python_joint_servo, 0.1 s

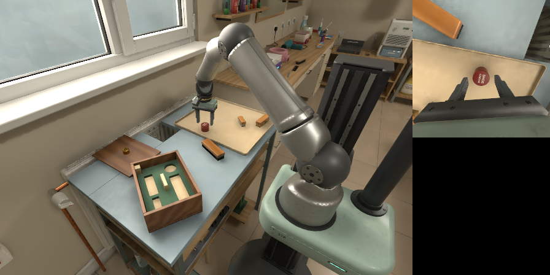R joints 102 49 -21 85 20 50 -144, -220 -535 55, 0 0 -100, 25 -97 0, 60. Torso joints 489. Base. Camera 515 -13 625, -66 -46 -60, -57 82 -1
arm.servo_j([1.784, 0.848, -0.365, 1.491, 0.355, 0.868, -2.519])
arm.gripper.move(0.060)
torso.move(0.489)
base.move(0.000, 0.000, 0.000)

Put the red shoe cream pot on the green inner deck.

arm.servo_j([1.791, 0.873, -0.354, 1.492, 0.361, 0.840, -2.524])
